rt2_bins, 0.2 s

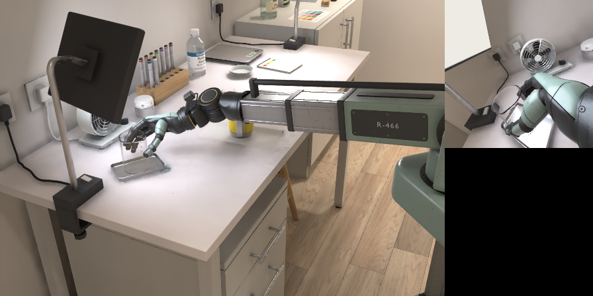R 657 -473 60, 75 44 -49, 50 -87 -1, 68, tips 16 4 125, 21 87 125, 4 87 126, -12 81 121. Camera 760 698 687, -24 -84 -48, -96 29 -3

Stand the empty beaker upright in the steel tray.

0 128 128 128 128 128 128 69 128 126 128 128 130 128 128 130 128 128 130 128
